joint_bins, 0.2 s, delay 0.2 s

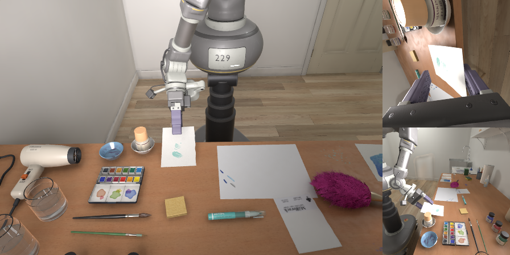R joints 8 73 -25 120 -33 -65 -70, 477 -181 44, 71 3 -71, -71 -3 -71, 68. Torso joints 189. Camera 1072 -106 543, -78 -4 -63, -2 100 -4

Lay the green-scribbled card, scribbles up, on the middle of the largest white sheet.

128 128 128 128 128 128 128 81 128
